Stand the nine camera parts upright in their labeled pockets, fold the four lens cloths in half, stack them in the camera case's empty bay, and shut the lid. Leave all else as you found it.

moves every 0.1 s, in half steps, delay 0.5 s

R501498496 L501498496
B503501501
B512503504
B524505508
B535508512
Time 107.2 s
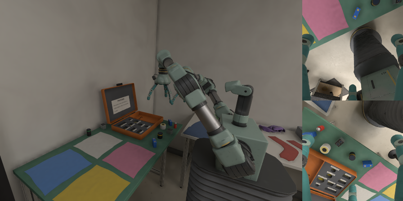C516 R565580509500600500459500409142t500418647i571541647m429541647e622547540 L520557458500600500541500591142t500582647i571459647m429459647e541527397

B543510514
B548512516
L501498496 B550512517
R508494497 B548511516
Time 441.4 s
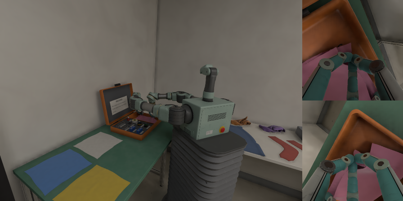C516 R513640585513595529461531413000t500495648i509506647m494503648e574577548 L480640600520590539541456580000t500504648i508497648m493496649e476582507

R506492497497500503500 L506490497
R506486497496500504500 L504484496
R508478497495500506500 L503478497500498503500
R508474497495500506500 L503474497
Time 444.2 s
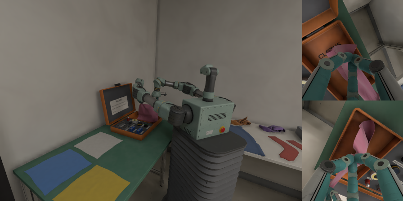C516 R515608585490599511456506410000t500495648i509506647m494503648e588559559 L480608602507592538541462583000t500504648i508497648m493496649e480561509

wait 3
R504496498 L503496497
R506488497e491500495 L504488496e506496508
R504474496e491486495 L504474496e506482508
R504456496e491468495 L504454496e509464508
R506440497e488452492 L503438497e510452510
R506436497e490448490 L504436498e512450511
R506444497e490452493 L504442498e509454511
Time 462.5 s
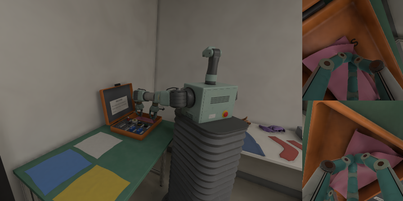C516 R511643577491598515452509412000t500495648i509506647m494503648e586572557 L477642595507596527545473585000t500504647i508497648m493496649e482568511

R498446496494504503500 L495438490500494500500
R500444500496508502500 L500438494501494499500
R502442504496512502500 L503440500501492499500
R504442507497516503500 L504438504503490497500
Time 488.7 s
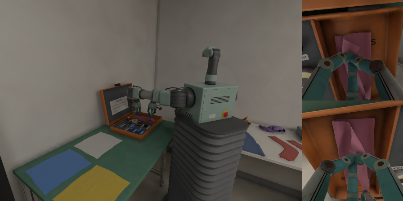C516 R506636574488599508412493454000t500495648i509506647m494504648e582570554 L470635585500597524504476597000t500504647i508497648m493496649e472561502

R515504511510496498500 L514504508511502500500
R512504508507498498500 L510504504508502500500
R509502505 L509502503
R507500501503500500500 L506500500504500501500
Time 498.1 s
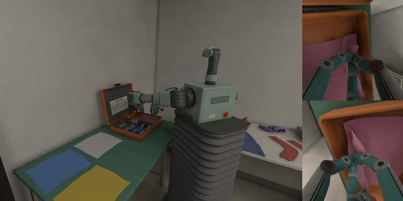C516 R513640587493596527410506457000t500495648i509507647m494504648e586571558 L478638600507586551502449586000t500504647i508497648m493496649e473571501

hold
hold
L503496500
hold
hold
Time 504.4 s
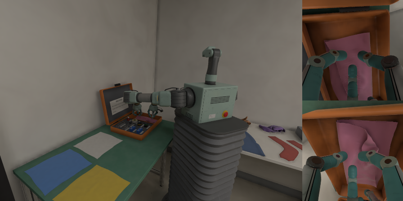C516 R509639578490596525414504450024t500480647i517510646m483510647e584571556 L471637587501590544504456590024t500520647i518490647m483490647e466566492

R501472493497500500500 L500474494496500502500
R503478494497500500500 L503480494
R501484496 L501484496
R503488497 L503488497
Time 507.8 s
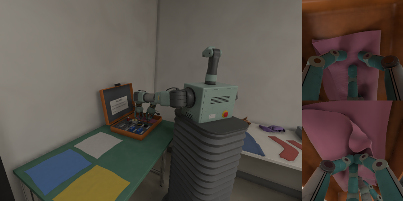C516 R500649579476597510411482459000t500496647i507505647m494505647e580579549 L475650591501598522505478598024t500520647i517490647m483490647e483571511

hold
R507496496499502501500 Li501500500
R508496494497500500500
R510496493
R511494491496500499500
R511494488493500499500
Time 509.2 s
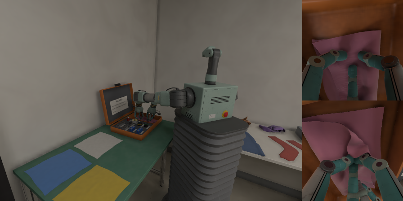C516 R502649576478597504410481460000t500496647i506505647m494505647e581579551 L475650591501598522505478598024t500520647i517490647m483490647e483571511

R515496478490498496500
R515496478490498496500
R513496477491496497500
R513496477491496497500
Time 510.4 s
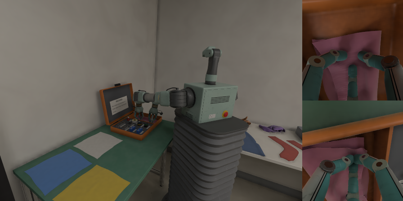C516 R508649566483598487411479459000t500496647i506505647m495505647e585580554 L475650591501598521505478598024t500520647i517490647m483490647e483571511

R507496493
hold
R504496496 Lm499500500
hold
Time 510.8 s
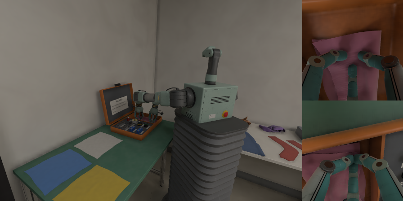C516 R509649563485597482411478459000t500496647i506505647m494505647e585581554 L475650591501598522505478598023t500520647i517490647m483490647e483571511

hold
hold
R504492498 L506492497t500495500i496502500m504502500
R504488498 L506486497
R506478500 L504478496t500494500i496502500m504502500
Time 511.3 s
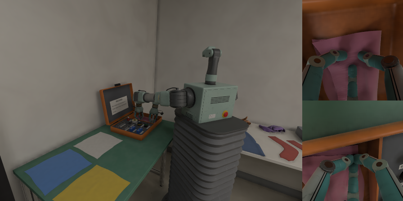C516 R509649562485597480412478459000t500496647i506505647m494505647e585581554 L475650591501598522505478598023t500520647i517490647m483490646e483571511

R506472500 L503470497t500494500i496503500m504502500
R504462501 L504462496t500495500i496503500m504502500
R503456503503498500500 L505454494500498500500t500494500i495503500m504503500
R503446506507490501500e496476504 L505446491499496499500t500494500i495502500m504503500
R503442508510484501500t500512493e493470504 L505442486499494499500t500495500i495502500m504503500
R505442510514478502500 L505442483499494499500i495503500m505502500
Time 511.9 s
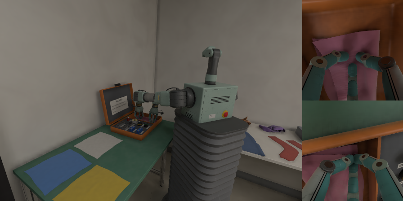C516 R509648562485597480412478459000t500496647i506505647m495505647e585580554 L475648591501598522505478598015t500515647i514492647m486492646e482570511

R505446513516476501500t500509494i489493493m512492492 L508444480499492501500i495503499m505503499
R505448513518474501500t500503498i496497498m505496497 L508446480499492501500t500495497i495504497m505503497
R503450511518474501500 L508448480500492500500t500494497i494504496m505503497
R503454508518476501500m505497497 L506452481500494500500m506503497
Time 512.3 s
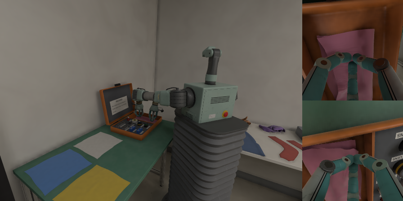C516 R509642563485597481412479458000t500496647i506505647m495505647e586576556 L475643591501598522504478598005t500508647i510495647m490494647e480566509

R504460507516480501500 L505456483500494500500
R504466507513484501500 L507462487500494500500m505503497
R504472507510486501500t500504497 L505470488
R504478504507488501500i496498497m505497497 L505476491499496499500
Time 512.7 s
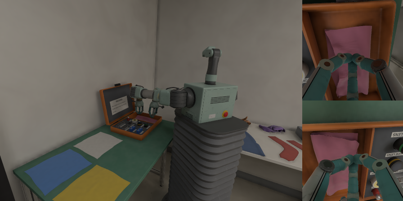C516 R509632565487598488419482444000t500495647i507505647m494505647e586570558 L476633588500598521499479598000t500507648i507496648m493496647e476559506

R504482501 L504484493i495503497
R504490498503496500500t500504498
Lt500495497
hold
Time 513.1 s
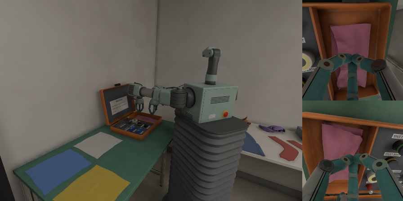C516 R509626567488599495426488434000t500494647i507505647m494505647e587565560 L476626586499598521496479598000t500506647i507496647m493496647e473554503

hold
Lt500496498
hold
L504496498i495503497
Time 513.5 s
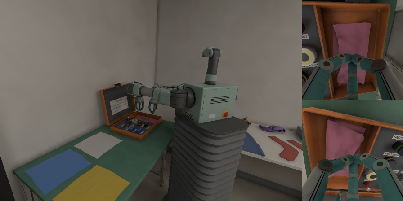C516 R509623568487599499431490429000t500494647i507505646m494505647e587563560 L476623585499598520494480598000t500506647i507495647m493495647e472553503

hold
R501498499t500503498
Rm504498497 Lm504502497
hold
Ri495497498 L503496497
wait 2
Li496502497 B498502505
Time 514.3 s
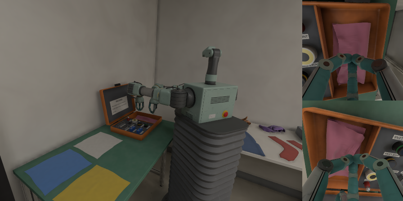C516 R509623568488599499431491428000t500494647i507505646m494505647e587563560 L476623585499598520494480598000t500506647i507495647m493496647e472553503

B491510517
R503496497 B481520535
Lt500497498 B472528551
B466533563
B464536567
B466535564
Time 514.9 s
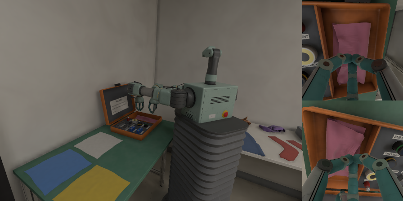C516 R508623568488599499431491428000t500493646i507504647m493505647e586563559 L476623584499598520493480598000t500506647i507495647m493495646e472553502

B471529553
L512500514499500501500 B479521539
B489510520
L508498512 B498507511
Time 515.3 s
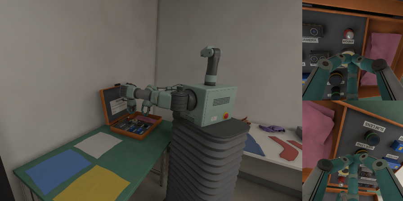C516 R490623542488599497441490420000t500493646i507504647m493505647e568562544 L455623554496598520481480596000t500506647i507495647m493495646e461552470

B502513518
B502527534
B501539549
B501548560
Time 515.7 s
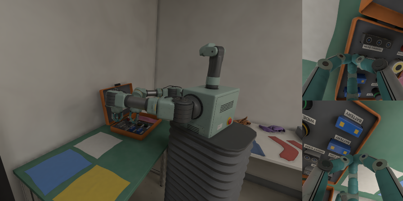C516 R472622508489599496454492412000t500493646i507504647m493505647e549563522 L436623514494598520467479592000t500506647i507495647m493495646e456553434

Rm505497498 B501553567
B500553567
B500548561
B501539550
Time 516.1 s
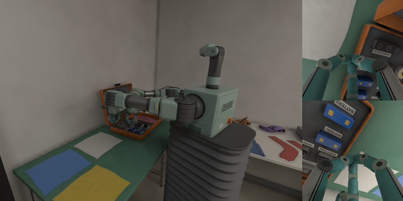C516 R467623502488599494458489410000t500493646i507504647m493505647e538563515 L431623507492598518462480590000t500506647i507495647m493495646e451553423

B501529537
B501516521
hold
hold
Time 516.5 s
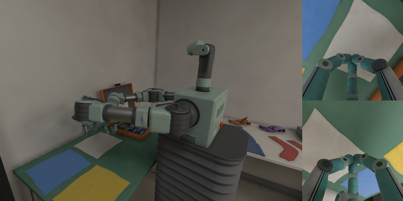C516 R435623457490599493477491403000t500493646i507504647m493505647e507562490 L398623454489598518444479581000t500506647i507495647m493495646e438552382

hold
hold
hold
hold
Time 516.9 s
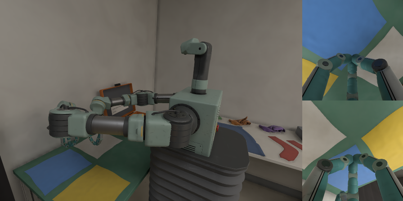C516 R424623433491599492488491401000t500493646i507504647m494505647e491563474 L388623426487598516436479574000t500506647i507495647m493495646e434552358

hold
hold
hold
R507496510500496500500 L506496505
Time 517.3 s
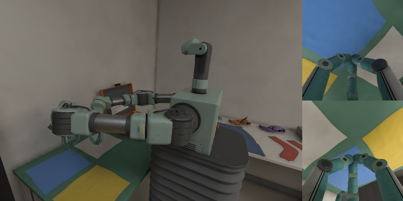C516 R424623434491599491488490401000t500493646i507504647m494505647e491563473 L388623427487598515436480574000t500506647i507495647m493495646e434552358

R508496515500492500500 L504496507497498500500
R507496525501486499500 L506496511497496500500
R508496535501482499500 L508494518496494499500
R510494551503474500500 L511492524496492499500
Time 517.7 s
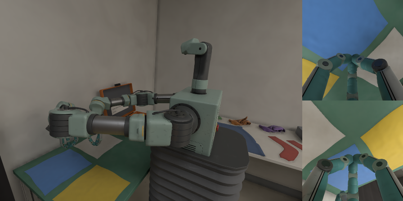C516 R423623432491599492488491401000t500493646i507504647m494505647e490563473 L387623425487598516436479574000t500506647i507495647m493495646e434553358

R512492560503470500500 L512492531494490497500
R512492572503464500500 L514492535494488497500
R513492580504460498500 L515492539493488496500
R511492587504456498500 L517492540493488496500
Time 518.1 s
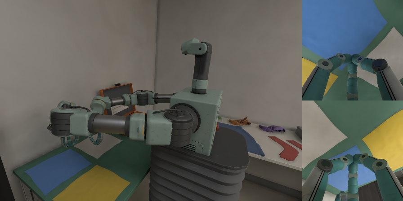C516 R424623434491599492492491401000t500493646i507504647m494505647e491562474 L388623426487598515435480574000t500506647i507495647m493495646e434552359

R510492589504454498500m505498497 L520492543493488496500t500497498
R509492587504454498500 L521492542493486496500
R509492587504454498500 L521490542493486496500
R507492586504454498500 L524490542494486495500
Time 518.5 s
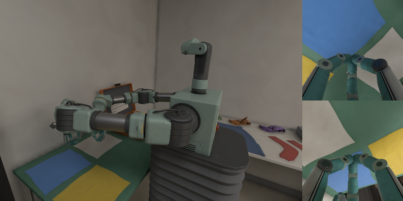C516 R425622443493599492508493401000t500493646i507504647m494505647e493561480 L389622431488599511431483570000t500506647i507495647m493495646e435552366

R504490589506454500500 L524490542494486495500
R503492588506454500500 L527492542496486493500
R503492588506454500500 L528492540496486493500
R502492586506456500500 L530492541498486493500
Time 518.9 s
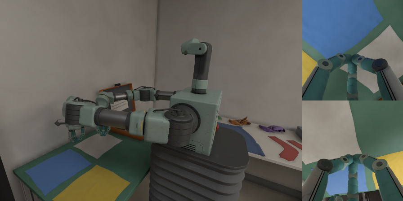C516 R426621458496600493534495406000t500493646i507504647m494505647e495558487 L391621438490599506426488566000t500506646i507495647m493495646e437551376

R501490583504456501500 L531492540498486493500
R500492576504458501500 L530492536498488493500
R501492566503462500500 L528492532498490493500
R500494555503468500500 L525494526498492496500
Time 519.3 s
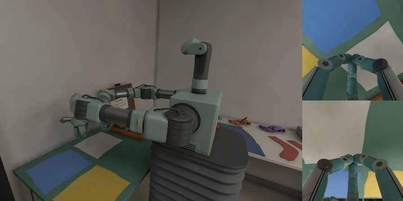C516 R426620473499600495558497418000t500493646i507504647m494505647e497555490 L395620445493600502420493560000t500506646i507495646m493495646e440551386

R501494542503474500500 L522494520500492497500
R504496531503482500500 L517496514500494497500
R506496520503488500500 L514496508
R507496510501492501500 L513496501
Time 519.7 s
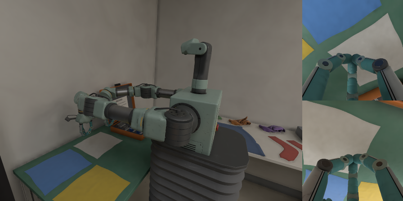C516 R426619488500600497576498435000t500493646i507504647m494505647e497554491 L399619452497600500415497553000t500506646i507495646m493495646e444552396

R509496503501496501500
hold
hold
hold
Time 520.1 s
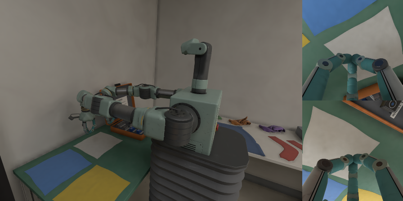C516 R425619497501600499586499449000t500493646i507504647m494505647e495554487 L402619457500600500413500549000t500506646i507495646m493495646e449553403

hold
Lt500505499i503499500m498499500
hold
Lt500505499
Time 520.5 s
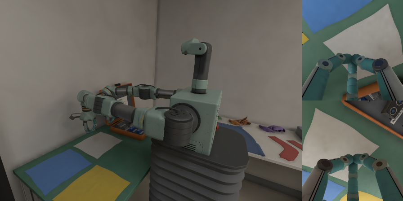C516 R425619498500600499588499452000t500493646i507504647m494505647e495554487 L402619458500600499413501549000t500506646i507495646m493495646e450553405

Lt500505499i501500500
Lt500505499
Lt500505499
Lt500506500i499501500m500501500
Lt500507501
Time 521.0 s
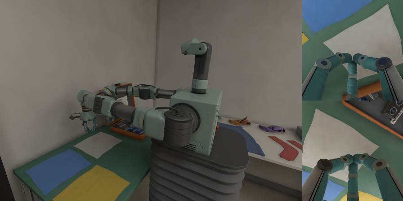C516 R425619498500600499588500452000t500493646i507504647m494505647e495554487 L402619458500600499413501549004t500510645i509494646m492495646e450553405

Lt500508502
Lt500509501
Lt500508501
Lt500508501
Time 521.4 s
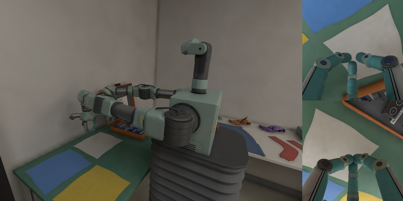C516 R425619498500600499588500452000t500493646i507504647m494505647e495554487 L402619458500600499413501549009t500516644i509494646m491494646e450553405

Lt500509501
Lt500508500
Lt500508500
Rt500494499i502501500m497502500 Lt500507500
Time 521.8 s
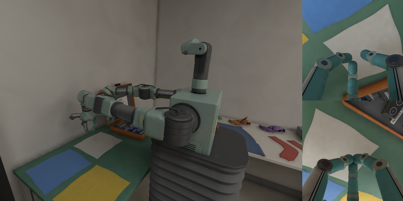C516 R425619498500600499588500452000t500493646i507504647m494505647e495554487 L402619458500600499413501549015t500527646i508495646m491495646e450553405

hold
Rt500495499m498501500
Rt500495499
Rt500495499
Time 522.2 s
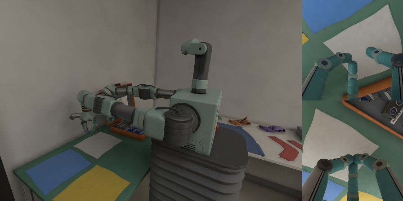C516 R425619498500600499588500452000t500493646i507504647m494505647e495554487 L402619458500600499413501549022t500537646i508495646m491495646e450553405

Rt500495499
Rt500493501
Rt500492501m500499500
Rt500492502
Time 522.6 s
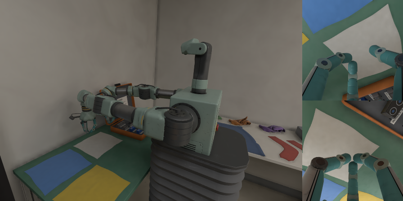C516 R425619498500600499588500452006t500488645i509505647m491506647e495554487 L402619458500600499413501549025t500542647i508495646m491495646e450553405

Rt500492501
Rt500492501
Rt500492501
Rt500492500
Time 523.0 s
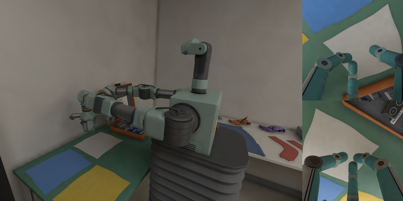C516 R425619498500600499588500452010t500481645i509505647m491506647e495554487 L402619458500600499413501549026t500543647i508495646m491495646e450553405

Rt500492500
Rt500493500
Rt500494500
R510498495t500496500 L508498494
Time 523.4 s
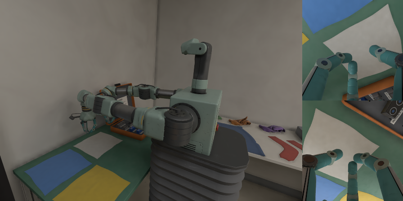C516 R425619498500600499588500452018t500470646i509505647m491505647e495554487 L402619458500600499413501549026t500543647i508495646m491495646e450553405

R510506495e494516486 L508506494e508518512
R508520497e494532486 L508520494e508532512
R510540498e494550486 L508540494e509550511
R508556497e494564486 L508556494e509564511
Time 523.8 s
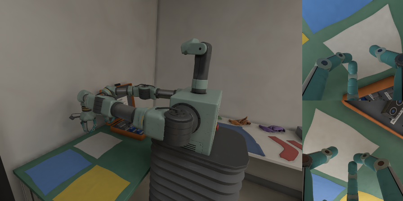C516 R425619498500600499588500452024t500460647i509505647m491505647e495554487 L402619458500600499413501549026t500543647i508495646m491495646e450553405

R508566497e494572486 L508566494e509574511
R510564495e494572486 L508564494e506574511
R510558495e495564487 L508556494e507566510
R510544495e495554487 L507544493e507556510
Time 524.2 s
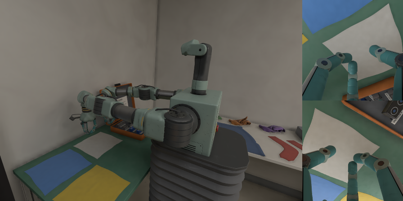C516 R425621498500600499588500452026t500457647i509505647m491505647e495556486 L402621458500600499413501549026t500543647i508495646m491495646e450554405

R511540497e495550490 L507540493e506550511
R510538495e494548489 L507538493e507548510
R510542498e494552489 L508542494e507552510
R508540497e494552489 L508540494e506554508
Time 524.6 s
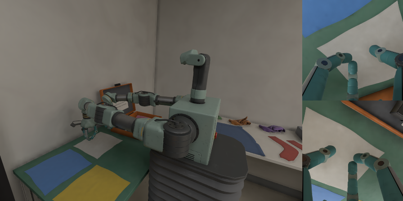C516 R425631498500600499588499452026t500457647i509505647m491505647e495566486 L402631458500600499413501549026t500543647i508495646m491495646e450565406

R508528497e495544490 L508530494e504546507
L508514494
hold
hold
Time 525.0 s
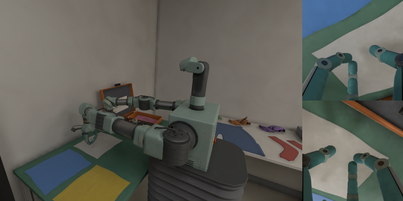C516 R425640498500600499588499452026t500457647i509505647m491505647e495574486 L402640458500600499413501549026t500543647i508495646m491495646e450573406

hold
hold
hold
R508502497 L507500493
